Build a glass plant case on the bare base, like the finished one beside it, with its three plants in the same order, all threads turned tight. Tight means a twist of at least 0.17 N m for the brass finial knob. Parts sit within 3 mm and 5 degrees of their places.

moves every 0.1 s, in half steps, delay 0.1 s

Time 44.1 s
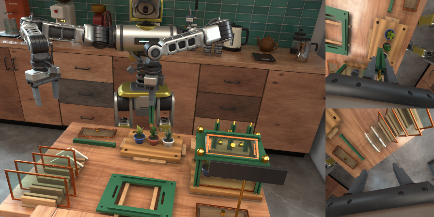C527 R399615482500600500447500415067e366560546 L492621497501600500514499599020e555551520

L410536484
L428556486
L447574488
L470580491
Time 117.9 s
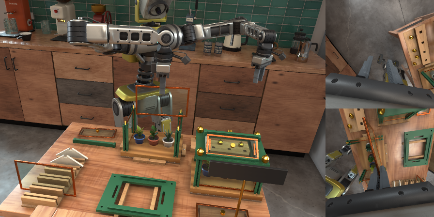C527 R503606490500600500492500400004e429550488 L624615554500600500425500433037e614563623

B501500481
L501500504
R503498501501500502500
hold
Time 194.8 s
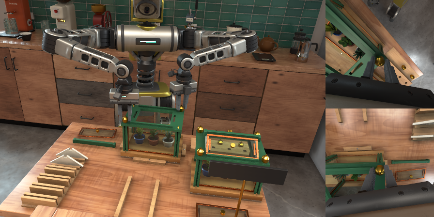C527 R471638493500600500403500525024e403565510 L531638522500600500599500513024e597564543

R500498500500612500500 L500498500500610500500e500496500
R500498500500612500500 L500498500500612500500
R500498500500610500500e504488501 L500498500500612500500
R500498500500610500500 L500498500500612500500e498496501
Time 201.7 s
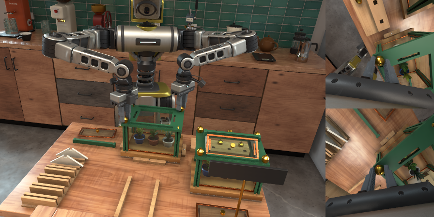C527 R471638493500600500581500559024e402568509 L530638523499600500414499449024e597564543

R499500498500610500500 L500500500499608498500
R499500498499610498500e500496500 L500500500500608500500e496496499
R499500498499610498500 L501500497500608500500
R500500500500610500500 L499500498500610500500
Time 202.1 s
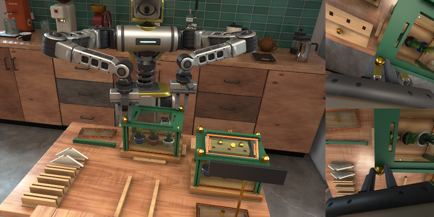C527 R471638493500600500600500492024e402567510 L530638523500600500401500517024e597564543

R500500500500612500500 L500500500500610500500
R500500500500612500500e500494500 L500500500500608500500e500496500
R500500500499610498500 L500500500498608501500
R500500500499610498500 L500500500498610501500
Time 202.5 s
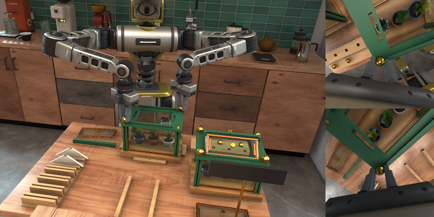C527 R471638493500600500561500421024e402567509 L530638522500600500444499583024e597564543

R499500498500610500500 L500500500500610500500
R499500498500610500500e500492500 L499500498499608498500e497494497
R499500498500610500500 L499500498497608499500
R497498499500610500500 L499500498498608501500
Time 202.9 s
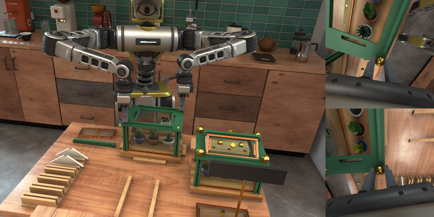C527 R471638493500600500475500403024e403566509 L531638522500600500531500595024e597563543

R498498501500612500500 L500500500500610500500
R498498501500612500500 L498500501500610500500e500494500
R498498501500610500500 L498500501500610500500
R498498501500610500500e503488501 L498498501500610500500
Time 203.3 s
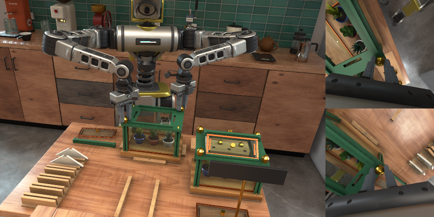C527 R471638493501600500412500452024e402566510 L531638523500600500590500543024e597563543

R498498501500612500500 L499500498500610500500
R498498501500614500500 L499500498500610500500e502500499
R498498501500614500500 L498500501500610500500
R498500501500612500500 L498500501500610500500e497494499
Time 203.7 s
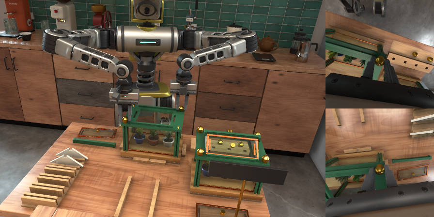C527 R471638493501600500402501522025e403564510 L530638522500600500597500475025e597564543

R498500501502612499500 L500500500500594500500
R497500499502610499500 L500500500500574500500
R498500501501594502500 L501500502500562500500
R500500500500576500500 L501500502500554500500
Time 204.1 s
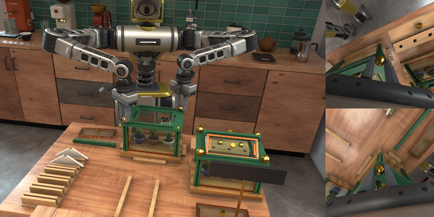C527 R471638493501600500448501585025e403564510 L530638522500600500563500422024e597564543

R500500500500564500500 L500500500500536500500
R500500500500556500500e500494500
R500500500500536500500
hold
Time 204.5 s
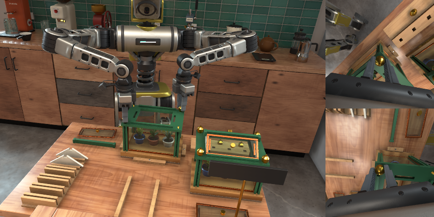C527 R471638493500600500489500599024e403563510 L530638522500600500546500411024e597564543

hold
R500500500500502500511 L500500500500502500514
hold
hold
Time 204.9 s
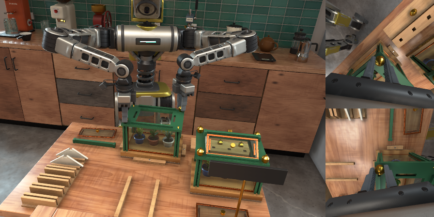C527 R471638493500600499492501600035e403563510 L530638522500600500545500411038e597564543

hold
R500498500 L500498500
R500484500 L500482500
R500466500 L500464500
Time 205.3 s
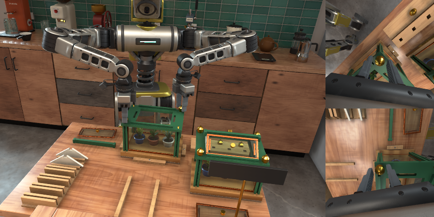C527 R471636493500600500492500600035e403563510 L530636522500600500545500411038e597563543

R498442501 L504446501500498500500
R492424501500496500500 L511438501500494500500
R474420498500488500500 L523460499500486500500e515480527
R456426496502480499500 L537494498500478500500e524494534
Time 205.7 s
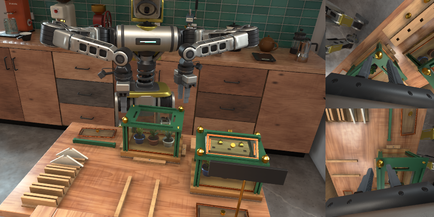C527 R468622493500600499488501599035e399557513 L533625522500600500550500413038e600558547

R439452493502472499500 L553530495500470500500
R428478492500466500500 L563554494500466500500
R423494492500464500500e443508538 L566566495500464500500
R423498490501464502500e446508539 L566568497500462500500
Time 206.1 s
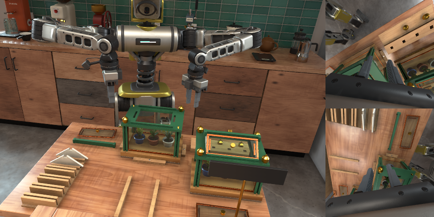C527 R454615491501600500465501594035e387557521 L546635521499600500569500428038e607564556

R421500491499462503500 L566568497500462500500
R422502492498462501500 L568568494499462498500
R423502492500464500500 L566568495499462498500
R423502492501464502500 L566568495500462500500
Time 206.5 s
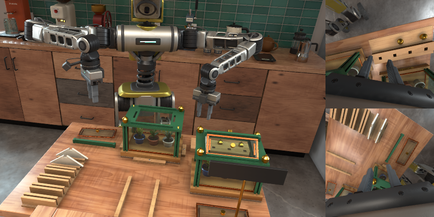C527 R437615489501600500441501581035e376561530 L560650520500600500587500451038e612571565

R432502491501468502500 L566566495500464500500
R442502492500472500500 L566566495500464500500
R458500495500480500500 L559560495500466500500
R472500497500486500500 L551552496500472500500
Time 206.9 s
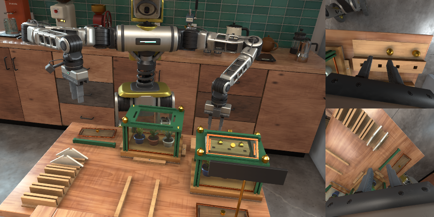C527 R424615488501600500426501567035e370564537 L574664519500600500597500476038e613576569

R487500498 L537536498499480498500
R496500499 L525524498497486499500
L512512498
L504504499500498500500
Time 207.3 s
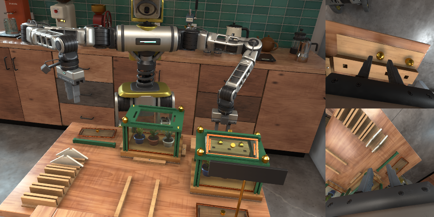C527 R422615488501600500424501565035e370564538 L580670518500600499599500487038e614578571

hold
L498498501
L498500501
L500510500
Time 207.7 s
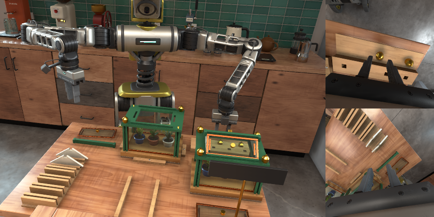C527 R422615488501600500424501565035e370564538 L580671518500600500599500487038e614578570

L500520500
L500530500e494504481
L499536498
L499530498
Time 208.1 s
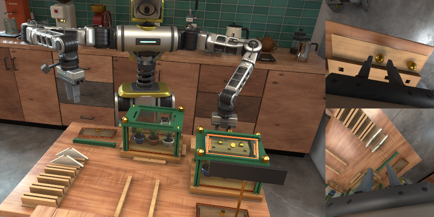C527 R422615488501600500424501565035e370564538 L580676518500600500599500487038e612579567

L500522500
L498512501
hold
hold
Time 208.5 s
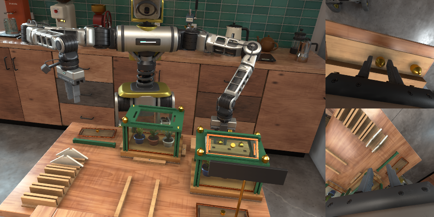C527 R422615488501600500424501565035e370564538 L580679518500600500599500487038e612580566

L502500499500500500463
hold
hold
hold
L500496500
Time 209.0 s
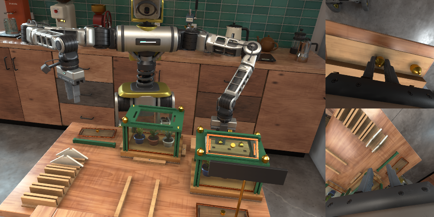C527 R422615488501600500424501565035e370564538 L580679518500600500599500487024e612580566

R500500500500494500500 L500482500
R500500500498486501500 L500462500
R500500500498478501500e502494499 L498438501
R500500500500470500500 L498420501
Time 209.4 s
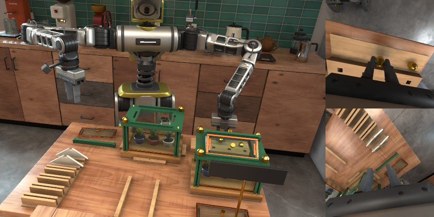C527 R422615488501600499418501557035e370564538 L580672518500600500599500487024e613578569

R500498500500466500500 L500410500
R500500500500464500500 L500408500
R500500500500462500500 L500408500
R500500500500462500500 L500410500
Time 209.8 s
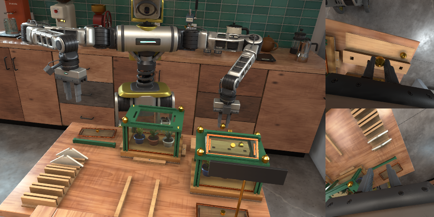C527 R422615488501600500406501533035e370564538 L580652518500600499599500487024e615573577

R500500500500464500500 L496410501
R500500500500464500500 L490410501500496500500
R500500500500462500500 L473412503500488500500e497474497
R500500500500462500500 L453420505502480499500
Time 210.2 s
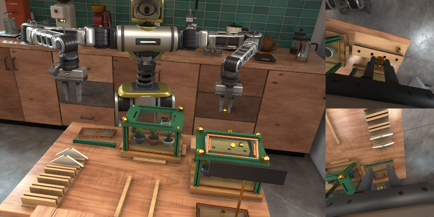C527 R422615488501600500400501501035e370564538 L576630519500600499600500493024e616569580

R498502501498464501500 L434440505502472499500
R498502501498464501500 L422464507500466500500
R500500500500462500500 L417484509501464502500
R502498499500462500500 L412496508501462502500
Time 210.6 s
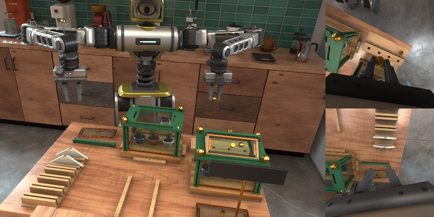C527 R422615488501600499403500477035e370565538 L561623521500600500599500514024e613564570

R502500499500464500500 L412500508501460502500e470474434
R500500500500464500500e502494499 L412500508500460500500e465470432
R498500501500468500500 L412500508498462501500e458472432
R500500500500472500500 L410500509499462503500e451476430
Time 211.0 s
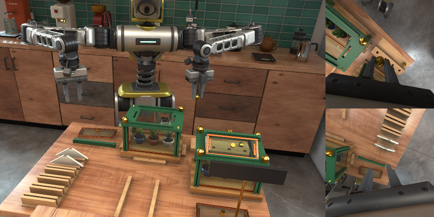C527 R422615488501600499412500452035e370564538 L542623523501600500591499542024e605558555

R500500500500480500500 L412498508501460502500e445476430
R499500498500486500500 L412500508500460500500e439478430
L413500510500462500500e432480434
L413500510501462502500e425480441
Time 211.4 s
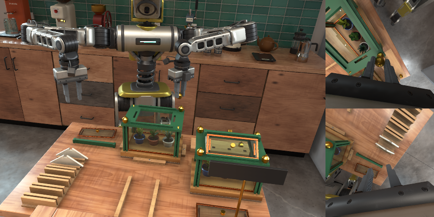C527 R422615488500600500418500443035e370564538 L523623525501600500575499566024e591553540

R501500502500500500500 L412498508501462502500
L412498508499460503500
R500500500 L413500510498460501500
L414500508500462500500
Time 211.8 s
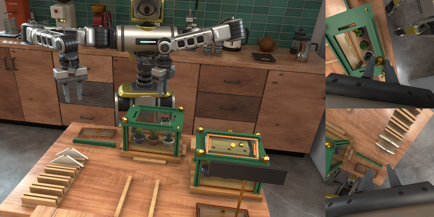C527 R422615488500600500418500442035e370564538 L504623527500600500553500585024e573549529

L412500508500462500500
L412500508501462502500e410486477
L417502509501464502500
L423506509498466501500
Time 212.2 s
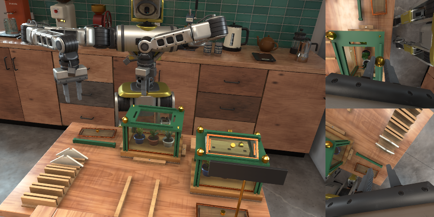C527 R422615488500600500418500443035e370564538 L483623529500600500525499597024e554547524

L441528507498474501500
L463548502500484500500
L484550501501492502500
L496536499
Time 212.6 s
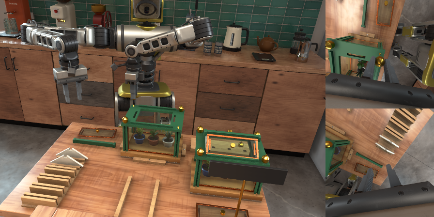C527 R422615488500600500418500443035e370564538 L476631530500600500514500599024e542551522

L501518502
L502506499
hold
hold
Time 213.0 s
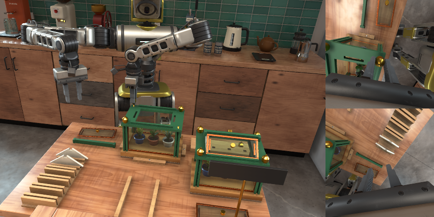C527 R422615488500600500418500443035e370564538 L476634530500600500514500599024e542552521

hold
L500504500
L501508502
L503510501499498498500
L503510501
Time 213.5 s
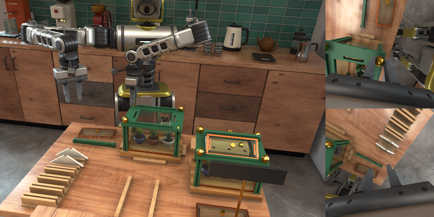C527 R422615488500600500418500443035e370564538 L476635530500600500513500599024e542552521

L500510500
L500508500
L500508500
hold
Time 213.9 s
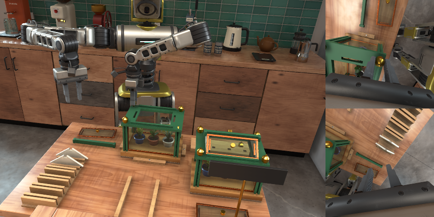C527 R422615488500600500418500443035e370564538 L476637530501600500513500599024e541554521

L500500500
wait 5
L500500500500500500515
hold
hold
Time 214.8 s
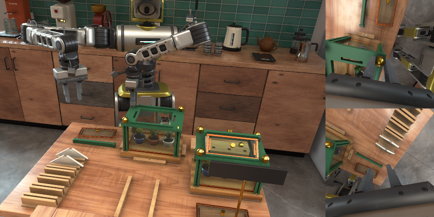C527 R422615488500600500418500443035e370564538 L476637530501600500513500599039e541554521

hold
hold
R503500503500496500500 L500486500
R506502506500490500500 L500468500
R514504510500480500500 L502444499
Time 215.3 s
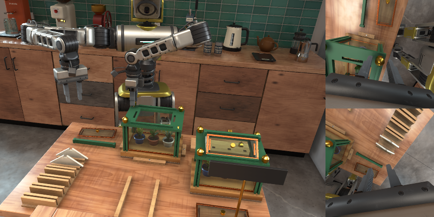C527 R423615488501600500420500440035e370564538 L476634530501600500513500599039e542552521

R520504515500470500500 L500424500
R523506518500466500500 L504414499
R523506520500464500500 L510412499500498500500
R523506520500464500500 L528420497502490499500
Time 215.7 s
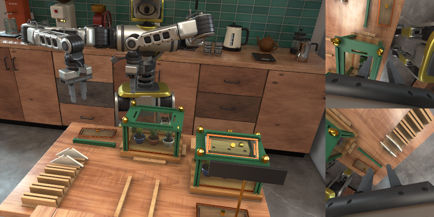C527 R427617492500600500437500422035e371565537 L477616530500600499513501599039e547544524

R525504519500464500500 L553434495502480499500
R525506519500462500500 L577468491500472500500
R525506519500462500500 L594504490500468500500
R523506520500464500500 L597528489500466500500e592506528
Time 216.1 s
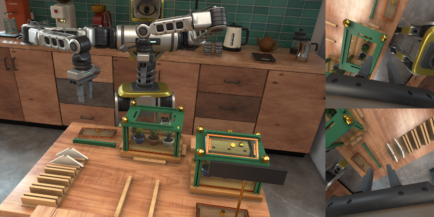C527 R433618496500600500461500408035e372565535 L492609528500600500493500600039e563541529

R523506520500464500500 L597540489500466500500e587512532
R523506520500464500500 L598544490500466500500
R525506519500464500500 L598546490500466500500
R525506519500462500500e511494488 L597544489500466500500
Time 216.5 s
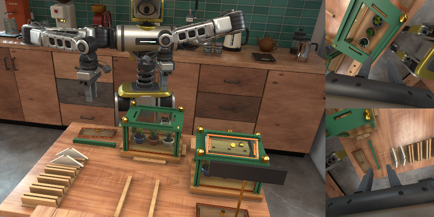C527 R438619500500600500488500401035e373565533 L514618525499600500468500595039e583545537

R523506520500464500500e508490491 L597544489501466497500
R523506520500464500500 L597544489501466497500
R523506520500464500500 L595544489499466498500
R525506519500462500500 L598544490500466500500
